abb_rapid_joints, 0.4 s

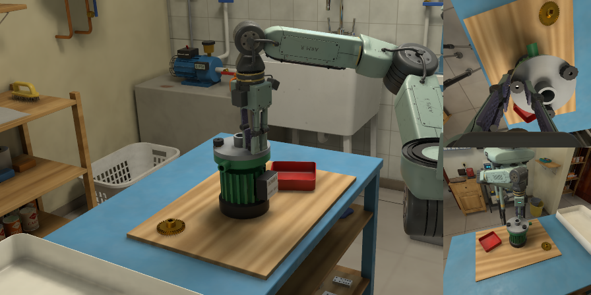R joints 78 116 -73 99 -61 102 140, 650 -170 209, 0 0 -100, 92 -38 0, 27. Torso joints 581. Base. Camera 170 943 676, 42 -83 -37, -90 -43 -6
MoveAbsJ [77.9,115.8,-72.5,98.6,-61.3,101.6,140.3], vmax, fine, tool0;
g_MoveTo 27.1;
Set_torso [580.6];
Set_base [0.0,0.0,0.0];

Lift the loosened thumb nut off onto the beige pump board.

MoveAbsJ [77.8,115.7,-72.5,98.7,-61.4,101.6,139.8], vmax, fine, tool0;
g_MoveTo 20.0;
Set_base [-0.1,-0.2,0.0];
